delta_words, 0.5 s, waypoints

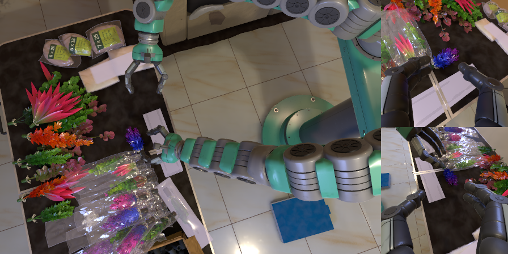R -145 874 309, -13 60 -79, -98 -21 -1, 72, tips 0 -45 146, 12 44 147, -12 44 147. L -139 935 137, -76 62 22, 20 -10 97, 50, tips 0 35 146, 12 -33 147, -12 -33 147. Camera 1028, 0 98 20, 100 0 0

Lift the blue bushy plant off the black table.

R right 0 tipaway 0 open 1t500500500i500500500m500500500 L left 55 down 7 away 32 tipaway 2 ccw 2 close 18t500487497i500510498m500510498
